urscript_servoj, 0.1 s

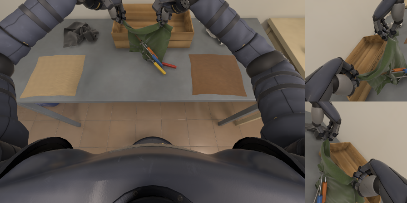R joints 68 25 -58 92 43 -69 33, 656 -40 244, 19 9 -98, 89 40 21, 0, tips 16 46 122, 22 57 126, 4 55 124, -12 51 121, -28 53 110. L joints 76 42 -69 89 66 -54 17, 670 147 243, 18 -11 -98, -84 49 -21, 0, tips 16 -49 120, 21 -58 126, 4 -50 123, -12 -52 122, -28 -53 110. Torso joints 708. Base. Head 0 66. Camera 110 0 596, 41 0 -91, 0 -100 0
servoj([1.1893, 0.4343, -1.0134, 1.6012, 0.7579, -1.2083, 0.5708]) # right
rq_move(255) # right
set_thumb([0.016, 0.046, 0.122]) # right
set_index([0.022, 0.057, 0.126]) # right
set_middle([0.004, 0.055, 0.124]) # right
set_ring([-0.012, 0.051, 0.121]) # right
set_little([-0.028, 0.053, 0.110]) # right
servoj([1.3281, 0.7287, -1.1982, 1.5553, 1.1594, -0.9454, 0.2957]) # left
rq_move(255) # left
set_thumb([0.016, -0.049, 0.120]) # left
set_index([0.021, -0.058, 0.126]) # left
set_middle([0.004, -0.050, 0.123]) # left
set_ring([-0.012, -0.052, 0.122]) # left
set_little([-0.028, -0.053, 0.110]) # left
set_torso([0.708])
set_base([0.000, 0.000, 0.0000])
set_head([0.0011, 1.1502])

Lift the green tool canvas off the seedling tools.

set_thumb([0.018, 0.061, 0.116]) # right
set_index([0.021, 0.044, 0.121]) # right
set_middle([0.004, 0.052, 0.123]) # right
set_thumb([0.018, -0.062, 0.114]) # left
set_index([0.020, -0.044, 0.120]) # left
set_middle([0.004, -0.049, 0.122]) # left
set_base([0.000, 0.000, -0.0002])
